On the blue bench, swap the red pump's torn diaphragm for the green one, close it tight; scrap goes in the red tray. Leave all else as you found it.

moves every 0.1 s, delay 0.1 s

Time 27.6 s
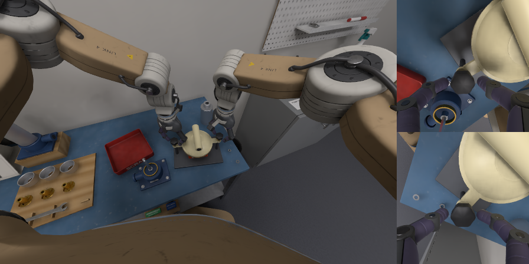C553 R525620333500600500436500577040t500471646i500528646e557532293 L476620326500600500588500453040t500528646i500472646e435516309 E507553

R501499498500535500500 L500498499500534500500e499504501
L500499498500514500500
hold
Rt500504500i500496500 Lt500495500i500504500
hold
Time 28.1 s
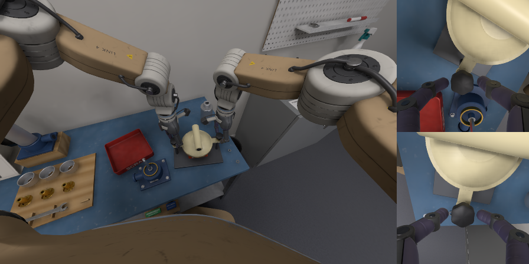C553 R525620333500600500472500596038t500472646i500527646e557534293 L476619326500600500562500422038t500527646i500473646e434517309 E507553

Rt500504500 Lt500495500i500504500
Rt500504500i500496500 Lt500495500i500504500
Rt500504500 Li500499500
Rt500500501i500501500 Lt500486495i500522492
Rt500515495i500478492 Lt500472486i500542478
Rt500530485i500458477 Lt500462476i500553462
Rt500539476i500448463 Lt500463477i500552463
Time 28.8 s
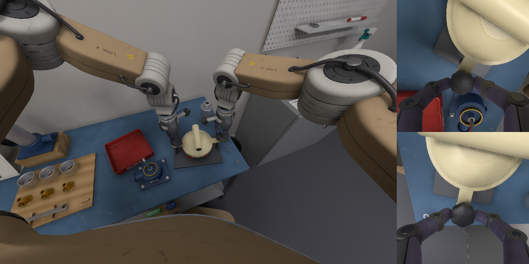C553 R525620333500600500471500596027t500478646i500521646e557534293 L476620325500600500563500422026t500520645i500478646e434517309 E507553

Rt500538477i500450464 Lt500463477
Ri500449464 Lt500463478
Rt500537478 Li500553463
hold
R500498498500497500500 L500498500500496500500
R500498498500478500500 L500498500500478500500
R500498498500458500500e496490500 L500497499500457500500
R500497498500448500500 L500497499501446500500i500552464
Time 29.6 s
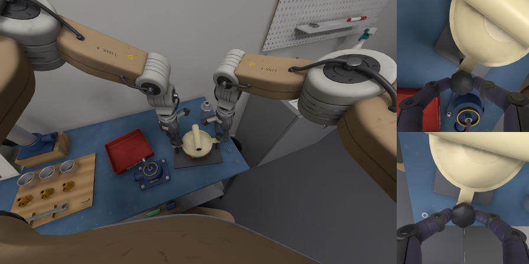C553 R525620333500600500452500588026t500479645i500521645e557532293 L476620326500600500577500437025t500520645i500478646e433519310 E507553

R500497498500445500500 L500498499501444500500
R500498498500445500500 L500498499500444500500
R500498498500445500500 L499498499500445500500
R500498498500445500500e497498499 L499498499500444500500e497508502
R500498498500445500500 L499498499500444500500
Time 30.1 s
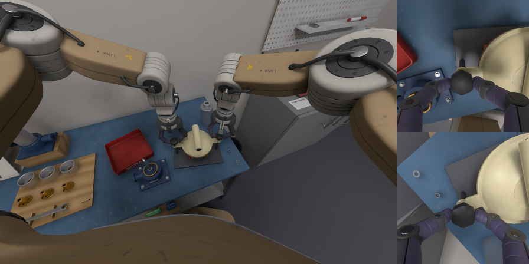C553 R524620333500600500402500519026t500479645i500521645e556527292 L476620326500600500598500521025t500520645i500478646e431523310 E507553

R501498498500445500500e498502500 L499498498500443500500
R501498497500444500500e500504501 L499498498500443500500
R501497497500445500500 L499498498500444500500e502502500
R501497497500444500500e497502500 L499498498500444501500
R501498497500445500500 L500498497500444500500e502499500
